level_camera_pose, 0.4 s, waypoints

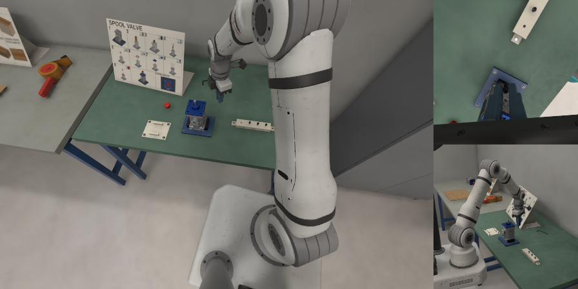R 13 588 538, 1 100 0, 41 -1 -91, 8. Camera 767, 0 88 47, 100 0 0
R503647385501600500541499409008

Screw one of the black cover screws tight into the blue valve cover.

R491644386500600500587500451000
